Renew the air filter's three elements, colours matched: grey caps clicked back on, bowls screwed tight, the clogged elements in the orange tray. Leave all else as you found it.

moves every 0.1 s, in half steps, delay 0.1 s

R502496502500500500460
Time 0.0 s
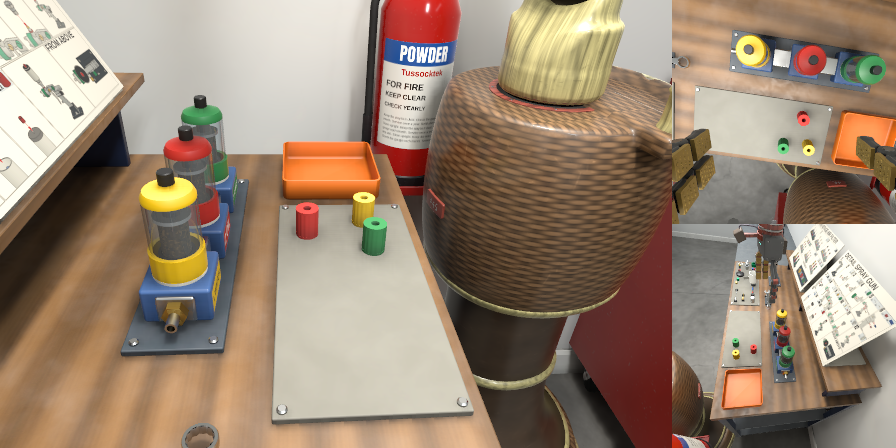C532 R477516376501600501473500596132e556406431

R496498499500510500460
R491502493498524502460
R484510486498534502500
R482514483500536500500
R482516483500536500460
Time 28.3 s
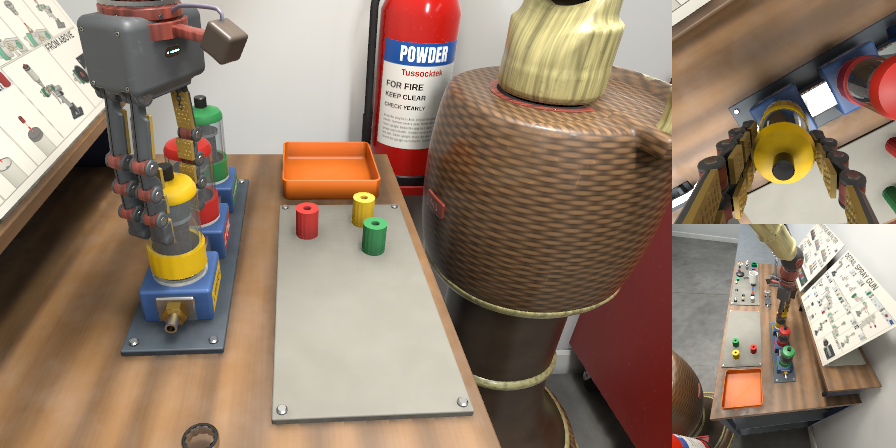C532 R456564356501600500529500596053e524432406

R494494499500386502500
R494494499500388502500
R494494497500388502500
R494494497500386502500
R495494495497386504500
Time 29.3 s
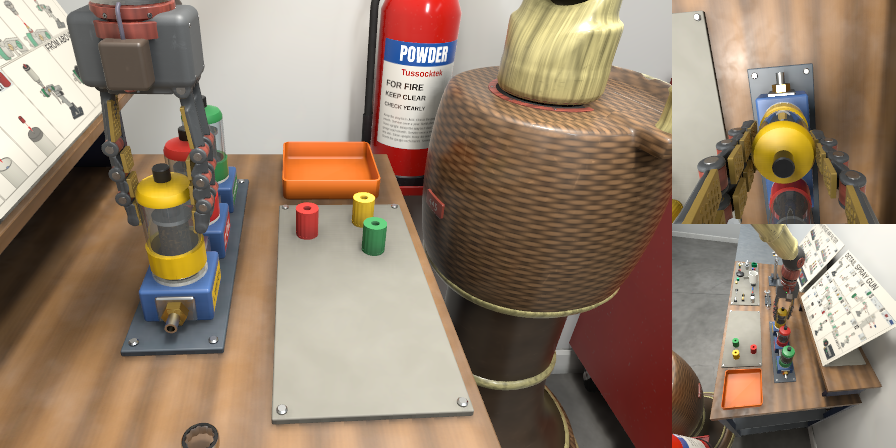C532 R455564355501600501400501494053e523433405

hold
hold
hold
R501484504500508500500
R501468504500516500500
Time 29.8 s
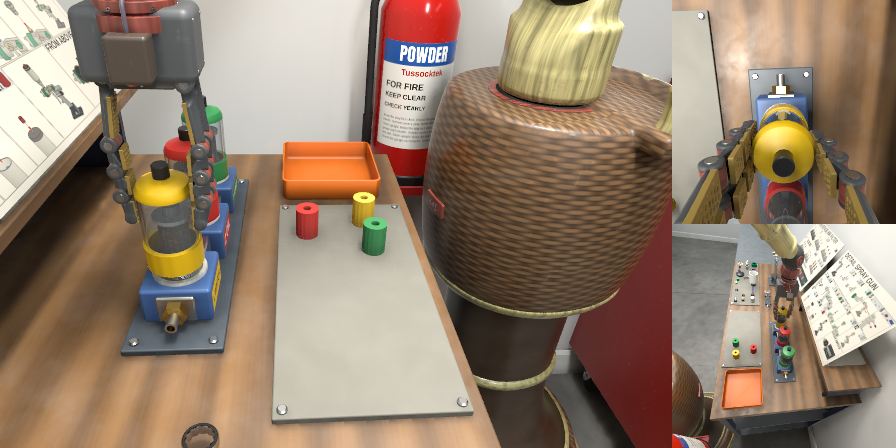C532 R455563355500600500400500492053e524432406

R502442502500520500500
R504422503500520500500
R504412503500520500500
R506416503500520498500
R516438504500520498500
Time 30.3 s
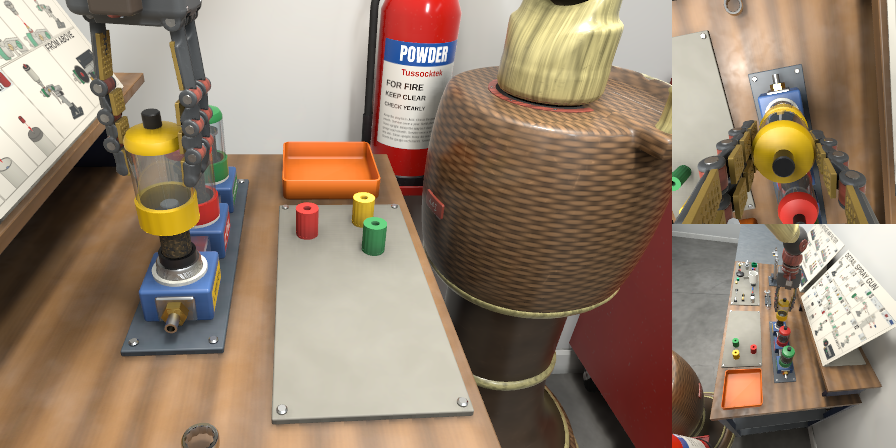C532 R455548355499600500400499508052e529426410

R528460504500520500500
R550492505500520500500
R568512508500518500500
R581536510500518498500
R583552510498520498500
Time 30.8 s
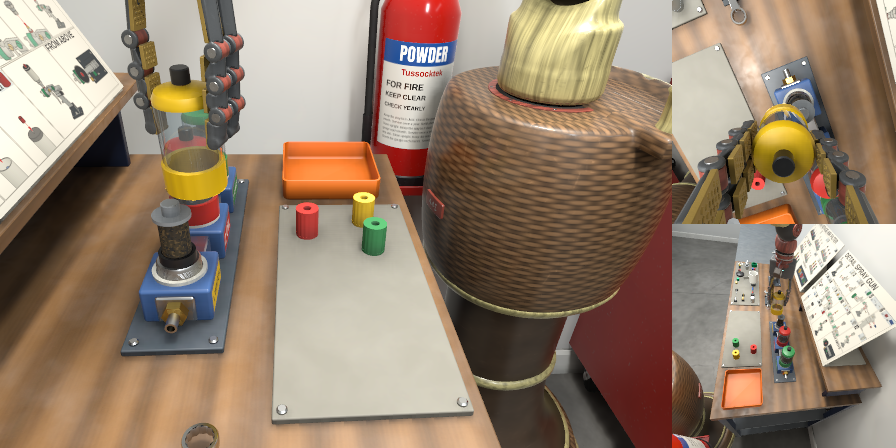C532 R465542356500600501403499526053e537420413

R581568510498520500500
R576574509500520500500
R570578508500518498500
R562580507498518498500
R546578506498520500500
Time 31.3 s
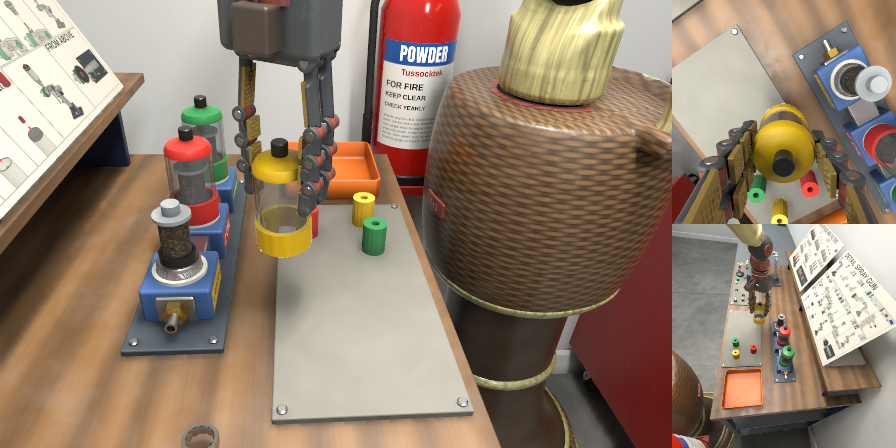C532 R485559358500600501410499543053e543421412

R529568506500520500500
R514548504500518500500
R504528503498518500500
R502514502498520500500
R501510504500518500515
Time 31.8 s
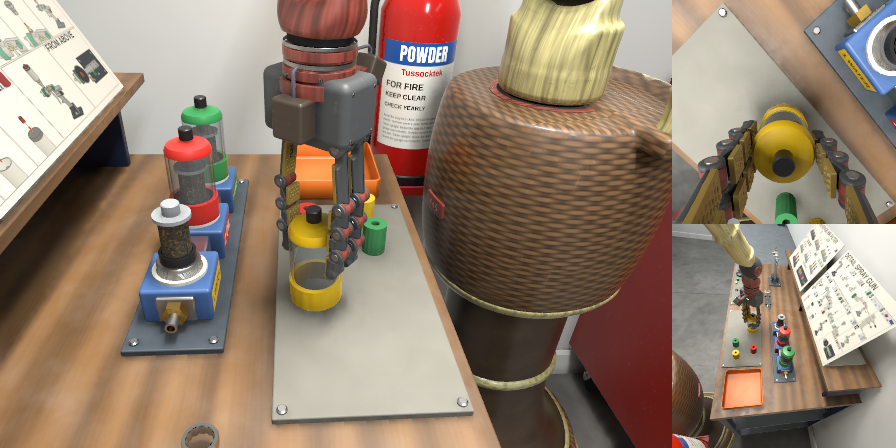C532 R491576358500600500418500558053e540426407

R502504502500512500500
hold
hold
hold
hold
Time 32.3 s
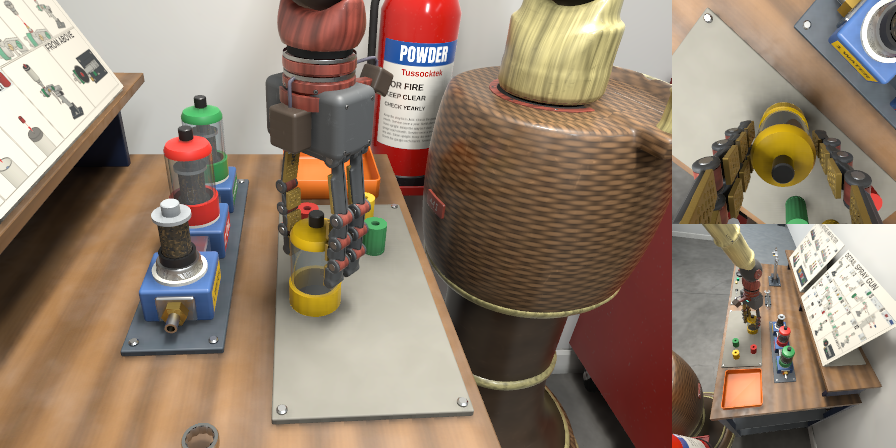C532 R491578358500600500424500565062e539427406

hold
Re486488486
hold
Re488492488
hold
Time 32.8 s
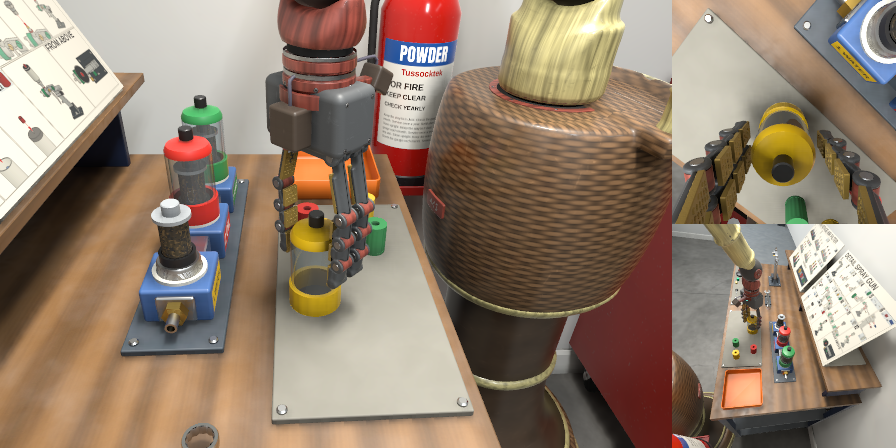C532 R492577358500600500424500565068e538426405

R501494504
R501484504500510502500
R502468502500518502500
R502442502500524500500
R502424502500524500465
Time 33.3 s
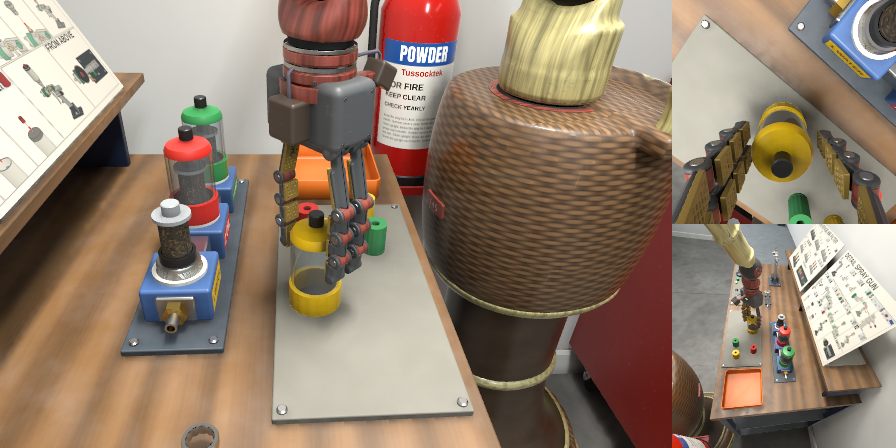C532 R491575358499600500428500570068e540425406

R500418502498524500500
R495424503500524500500
R475438503500524498500
R454448497500524498500
R428464496500524498500
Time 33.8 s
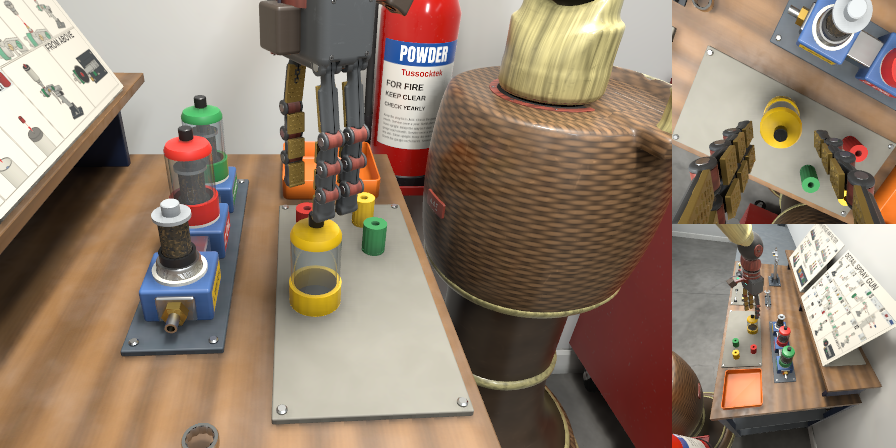C532 R489556358499600500445500584058e546417414

R406476495500524500500
R398492496500524500500
R398504496500524502500
R411516497500524502500
R430524498500524502500
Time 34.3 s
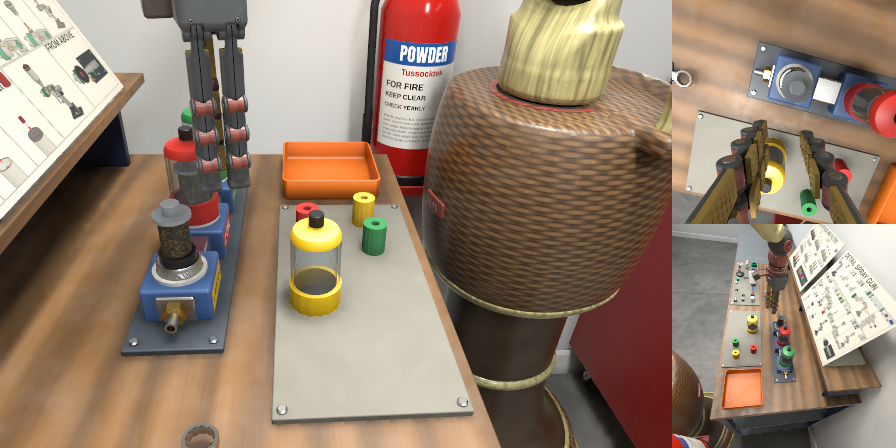C532 R466552356501600500465500594033e534423410

R458528500500524502500
R484530502500522502500
R499524504500522502500
R502514502500522502500
R502504502500514502500
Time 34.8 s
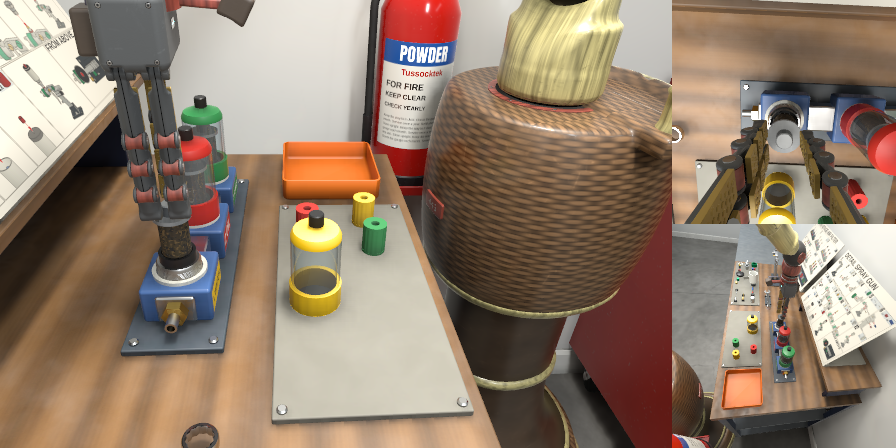C532 R455560356501600500485500599033e525429407

hold
hold
R502498502500500500475
hold
hold
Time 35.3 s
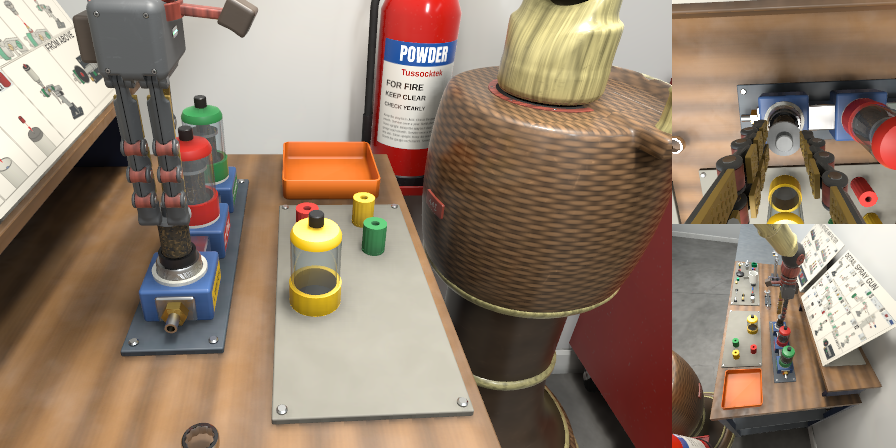C532 R455561356500600500492500600033e525430407

hold
hold
hold
hold
hold
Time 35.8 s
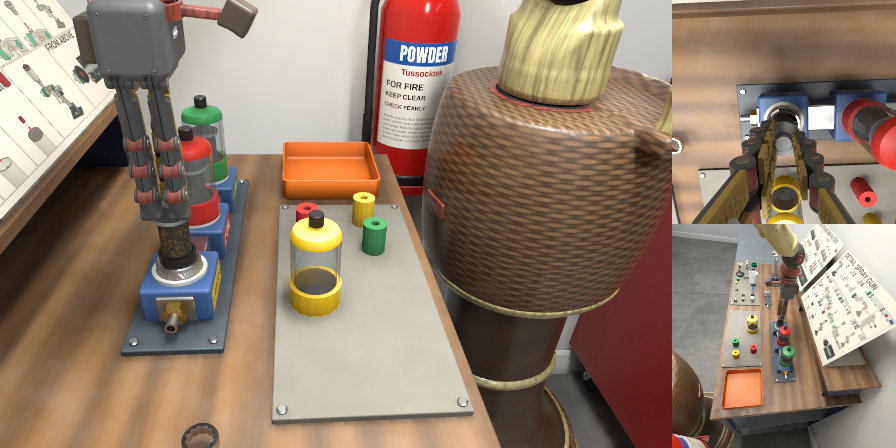C532 R455561356500600501492500600017e525430406

hold
hold
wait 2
R502490502
R502484502
R502472502
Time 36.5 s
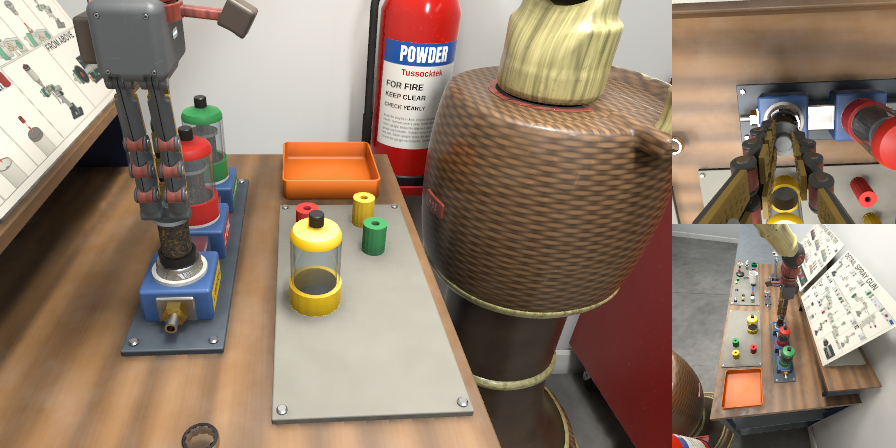C532 R455561356500600501492499600016e525430406

R504466501
R513470496
R526480490
R548494477
R568510463
